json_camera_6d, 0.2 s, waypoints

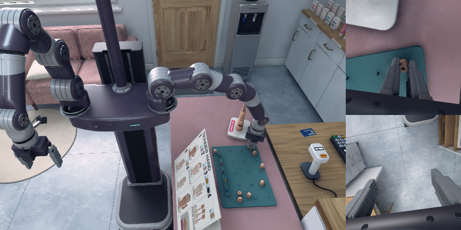R -452 170 834, 3 71 70, 100 -5 1, 94. L 441 171 1330, 2 71 70, 94 23 -25, 16. Base. Camera 1105, -3 -71 -70
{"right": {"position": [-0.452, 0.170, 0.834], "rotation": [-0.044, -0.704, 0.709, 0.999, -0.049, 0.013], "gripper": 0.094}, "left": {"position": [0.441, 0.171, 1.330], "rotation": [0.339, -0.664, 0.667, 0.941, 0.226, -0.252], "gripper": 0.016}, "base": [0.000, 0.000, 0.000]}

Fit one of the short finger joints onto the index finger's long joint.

{"right": {"position": [-0.452, 0.169, 0.834], "rotation": [-0.044, -0.704, 0.709, 0.999, -0.050, 0.012], "gripper": 0.094}, "left": {"position": [0.441, 0.148, 1.307], "rotation": [0.330, -0.668, 0.667, 0.944, 0.218, -0.249], "gripper": 0.000}, "base": [0.000, 0.000, -0.001]}
